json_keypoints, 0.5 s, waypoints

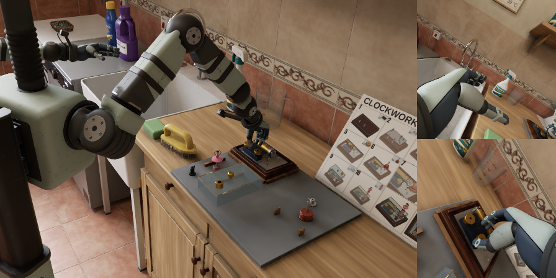R 534 -392 87, 0 0 -100, 98 -17 0, 33, tips 13 17 105, 20 62 105, 5 62 106, -9 34 55. L 534 202 271, 19 -97 -15, -98 -19 0, 81, tips 13 10 103, 18 -89 104, 3 -89 105, -11 -90 102. Base. Camera -514 -808 761, 75 42 -51, 50 -86 3
{"right": {"points": [534.3, -392.0, 206.6, 508.5, -387.0, 86.6, 560.3, -396.1, 86.6], "thumb": [12.8, 16.6, 104.7], "index": [20.0, 61.7, 105.2], "middle": [5.2, 62.0, 105.6], "ring": [-8.7, 33.8, 55.3]}, "left": {"points": [511.2, 318.9, 288.4, 484.4, 192.7, 271.0, 583.2, 211.9, 270.5], "thumb": [12.6, 10.3, 103.3], "index": [17.8, -89.0, 104.3], "middle": [3.3, -89.5, 105.3], "ring": [-10.6, -90.1, 102.1]}, "base": [0.0, 0.0, 0.000]}

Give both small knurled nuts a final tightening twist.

{"right": {"points": [549.6, -364.2, 203.0, 525.0, -374.7, 83.0, 572.8, -352.3, 82.9], "thumb": [12.9, 16.5, 104.7], "index": [19.7, 61.3, 105.0], "middle": [5.1, 61.4, 105.3], "ring": [-8.8, 33.8, 55.4]}, "left": {"points": [511.5, 318.1, 288.6, 484.7, 192.1, 271.0, 583.4, 211.2, 270.4]}, "base": [0.0, 0.1, 0.001]}
